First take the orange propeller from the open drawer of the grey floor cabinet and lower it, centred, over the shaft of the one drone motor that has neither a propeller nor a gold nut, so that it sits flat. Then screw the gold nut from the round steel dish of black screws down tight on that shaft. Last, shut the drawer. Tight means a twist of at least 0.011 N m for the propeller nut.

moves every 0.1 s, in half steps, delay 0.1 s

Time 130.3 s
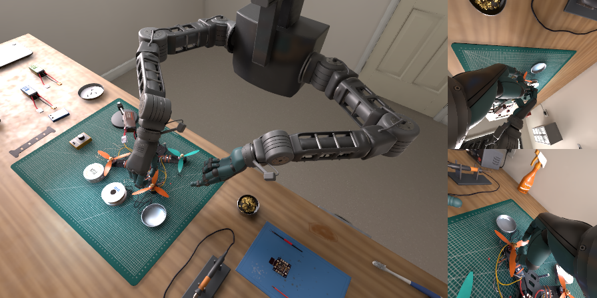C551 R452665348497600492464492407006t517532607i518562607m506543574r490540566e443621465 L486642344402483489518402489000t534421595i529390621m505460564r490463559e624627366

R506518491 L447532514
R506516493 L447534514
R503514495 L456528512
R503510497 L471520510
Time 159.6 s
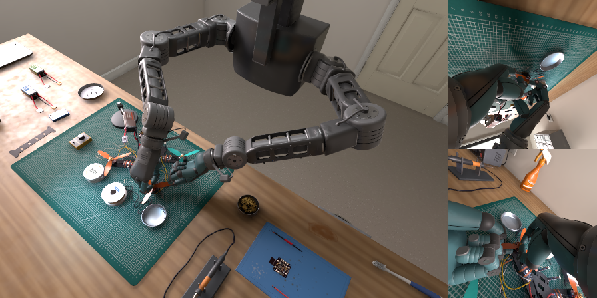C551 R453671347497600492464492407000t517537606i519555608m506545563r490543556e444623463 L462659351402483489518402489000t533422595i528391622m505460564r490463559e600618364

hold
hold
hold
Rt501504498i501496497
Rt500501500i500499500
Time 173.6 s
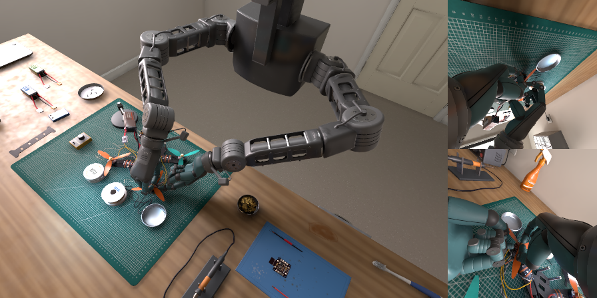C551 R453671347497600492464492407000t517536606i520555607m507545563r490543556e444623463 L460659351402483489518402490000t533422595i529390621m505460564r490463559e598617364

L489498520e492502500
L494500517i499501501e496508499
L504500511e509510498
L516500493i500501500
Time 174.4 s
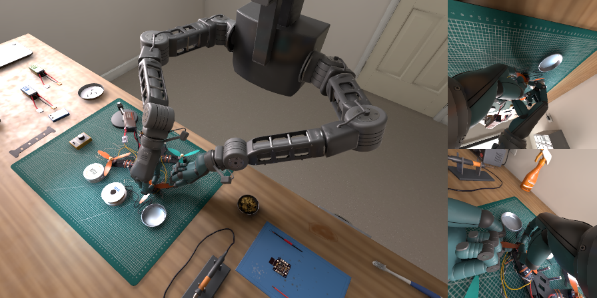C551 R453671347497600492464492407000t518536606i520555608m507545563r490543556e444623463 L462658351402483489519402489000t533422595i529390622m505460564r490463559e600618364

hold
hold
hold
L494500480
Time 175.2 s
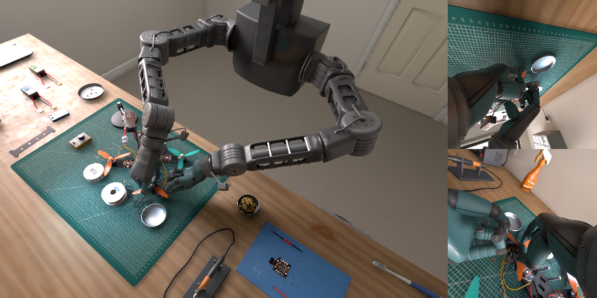C551 R453671347497600492464492407000t518536606i520555608m507545563r490543556e444623463 L459658346402483489519402489000t533422595i529390622m505460564r490463559e598623363

L503500515
L508500520i499499499e505472503
L505500522e499472504
L499500522i497499499e497480503
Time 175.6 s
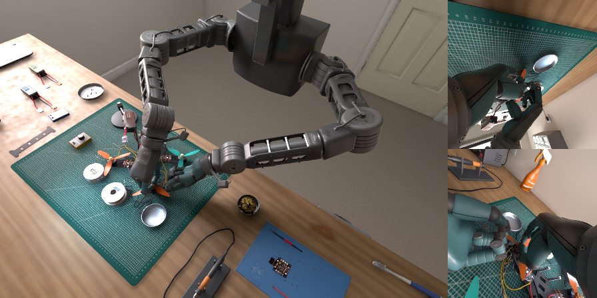C551 R453671347497600492464492407000t518536606i520555608m507545563r490543556e444623463 L461658349402483489518402490000t533422595i531390621m505460564r490463559e598618364

L495500523e493488503
L491500521e494498501
L490498518i499501501e492502500
L494500515e498504500
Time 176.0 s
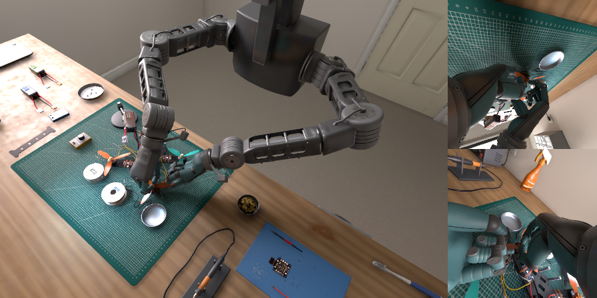C551 R453671347497600492464492407000t518536606i520555608m507545563r490543556e444623463 L460658353402483489518402489000t533422595i528389620m505460564r490463559e597617364

L504498511e504504499
L516500493i501501500e515508497
L520500476e524522495
L510502459e515528495
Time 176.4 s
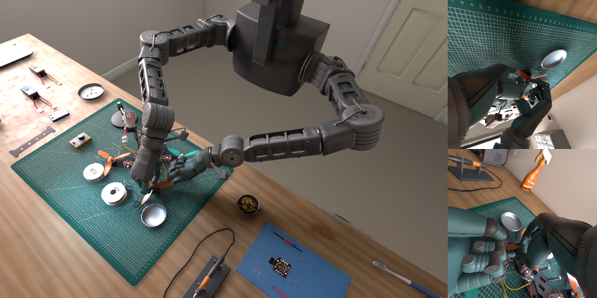C551 R453671347497600492464492407000t518536606i520555608m507545563r490543556e444623463 L461658352402483489518402489000t533422595i528391621m505460564r490463559e599618364

L495502458e495528497
L483500469e486520499
L482500488
L492500506
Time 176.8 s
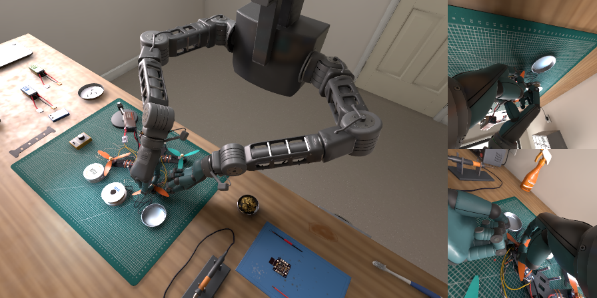C551 R453671347497600492464492407000t518536606i520555608m507545563r490543556e444623463 L459658346402483489519402489000t533422595i529390621m505460564r490463559e598623363

Rt502508496 L503500515
L508498520
L505500522
L499500522
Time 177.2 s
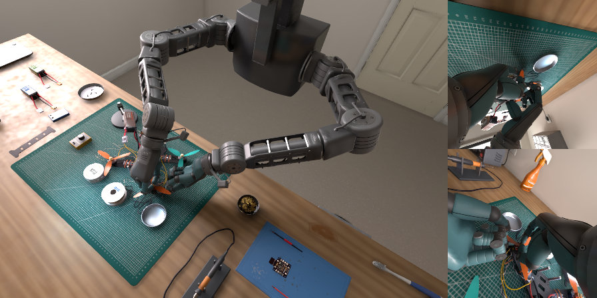C551 R453671347497600492464492407000t518536606i520555608m507545563r490543556e444623463 L461658349402483489518402490000t533422595i530390621m505460564r490463559e598619364

L495500523i498500501
L491498521i498500501
L489498520i498500501e494502501
L494500517i499500500e500512498
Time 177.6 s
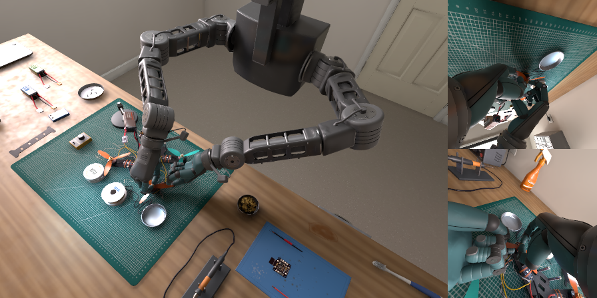C551 R453671347497600492464492407000t518536606i520555608m507545563r490543556e444623463 L460658353402483489518402489000t533422595i527389622m505460564r490463559e597617364

L504500511i500501500e507514497
L516500493i501500500
L522500478i501500500
L515498479
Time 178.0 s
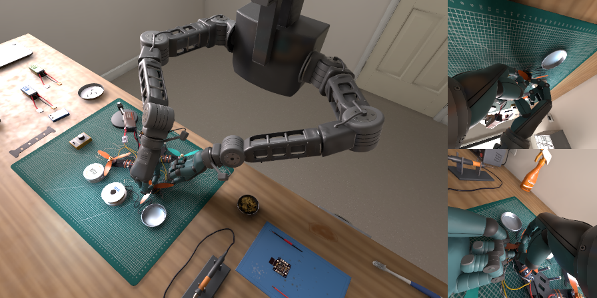C551 R453671347497600492464492407000t519536606i520555608m507545563r490543556e444623463 L462658352402483489518402489000t533422595i528390622m505460564r490463559e600619364

L506500491
hold
hold
hold
L494500480
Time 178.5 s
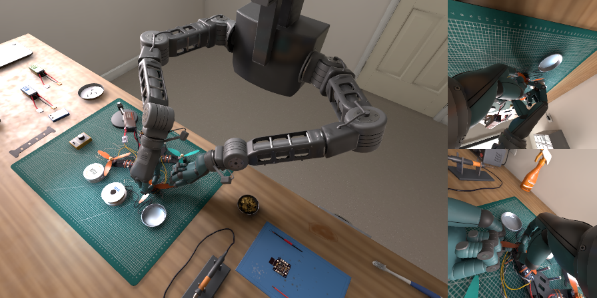C551 R453671347497600492464492407000t519536606i520555608m507545563r490543556e444623463 L462658351402483489519402489000t533422595i528390622m505460564r490463559e600619364

L488500464
L483500467
L482500488
L491500504i501501500
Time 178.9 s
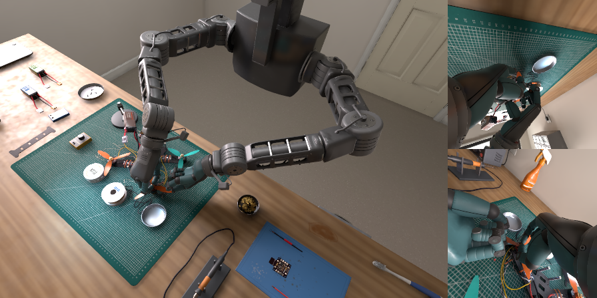C551 R453671347497600492464492407000t519536606i520555608m507545563r490543556e444623463 L460658346402483489518402489000t533422595i528389622m505460564r490463559e598623363

L501500513
L507500516i500500499e503474503
L506500518i498500500e503474503
L502498519i497500500
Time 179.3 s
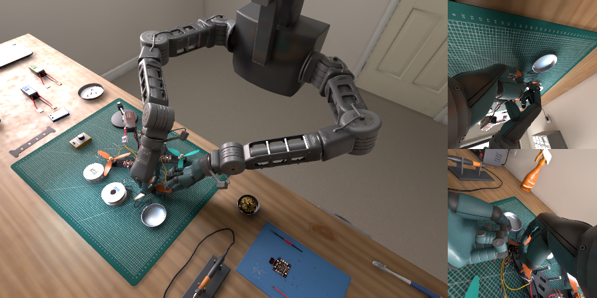C551 R453671347497600492464492407000t518536606i520555608m507545563r490543556e444623463 L460658348402483489518402490000t533422595i531390621m505460564r490463559e598619364

L500500518
L496500518i497501500
L494500515e496498501
L501498515e502508499
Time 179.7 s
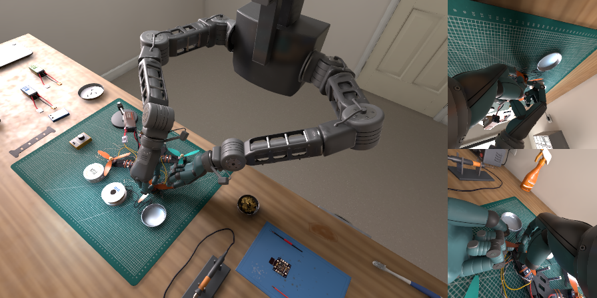C551 R453671347497600492464492407000t518536606i520555608m507545563r490543556e444623463 L460658351402483489518402489000t533422595i528389621m505460564r490463559e597616364

L508500510i499502501e513514497
L513500489i500501501
L513502472i501500500
L508500475
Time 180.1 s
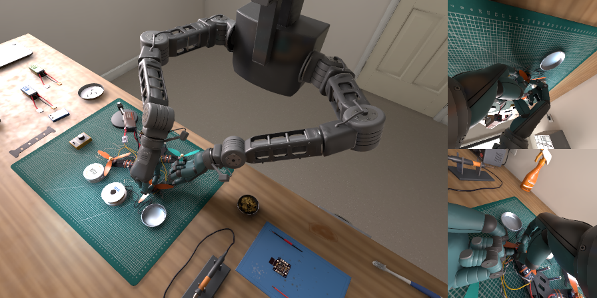C551 R453671347497600492464492407000t519536606i520555608m507545563r490543556e444623463 L462658351402483489518402489000t533422595i528391621m505460564r490463559e600619364

hold
hold
Li501501501
hold
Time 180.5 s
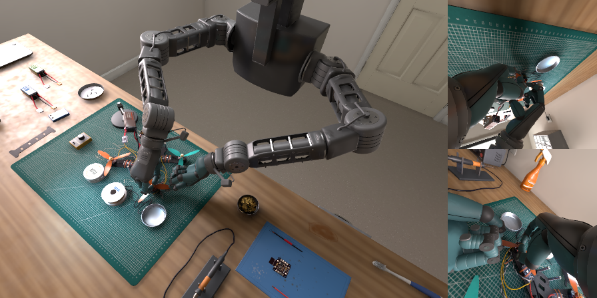C551 R453671347497600492464492407000t519536606i520555608m507545563r490543556e444623463 L462658349402483489519402489000t533422595i528390621m505460564r490463559e600620363

R500500500498502501500
R500500500493502503500
R500500500489500504500 L497498493
R500500500487500503500 L490498483
